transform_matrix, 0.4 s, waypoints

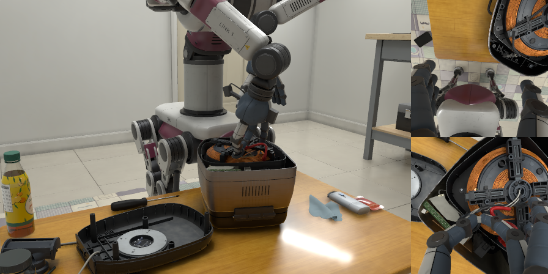R 650 -219 203, -37 -7 -93, -45 89 11, 0, tips 0 -11 144, 23 79 145, 0 7 146, -23 80 144. L 460 -26 273, 0 0 -100, 0 -100 0, 126, tips 0 76 145, 23 -74 147, 0 -74 147, -23 -74 147. Camera 1438 -738 477, -85 45 -26, 47 88 1
right matrix: -0.812 -0.450 -0.372 0.650 -0.458 0.886 -0.073 -0.219 0.362 0.111 -0.925 0.203; gripper: 0.000; thumb: 0.000 -0.011 0.144; index: 0.023 0.079 0.145; middle: 0.000 0.007 0.146; ring: -0.023 0.080 0.144
left matrix: 1.000 0.000 0.001 0.460 0.000 -1.000 0.000 -0.026 0.001 0.000 -1.000 0.273; gripper: 0.126; thumb: 0.000 0.076 0.145; index: 0.023 -0.074 0.147; middle: 0.000 -0.074 0.147; ring: -0.023 -0.074 0.147

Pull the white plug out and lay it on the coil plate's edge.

right matrix: -0.960 -0.169 -0.222 0.652 -0.176 0.984 0.011 -0.214 0.216 0.050 -0.975 0.201; thumb: 0.000 0.020 0.125; middle: 0.000 -0.037 0.111
left matrix: 1.000 0.000 0.001 0.460 0.000 -1.000 -0.001 -0.026 0.001 0.001 -1.000 0.273
